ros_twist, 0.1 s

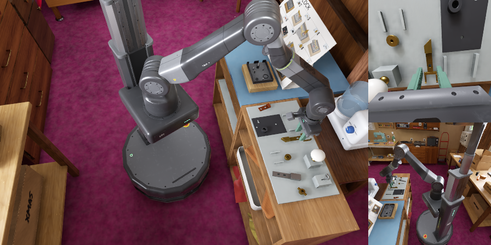R 498 407 51, 0 0 -100, -91 42 0, 32. Base. Camera 714 -268 1044, -46 26 -85, 55 84 -4

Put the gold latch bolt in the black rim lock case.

twist: {linear: {x: -0.004, y: 0.001, z: -0.064}, angular: {x: -0.01, y: -0.02, z: 0.04}}
gripper: {position: 0.032}
cmd_vel: {linear: {x: 0.000, y: 0.000}, angular: {z: 0.00}}
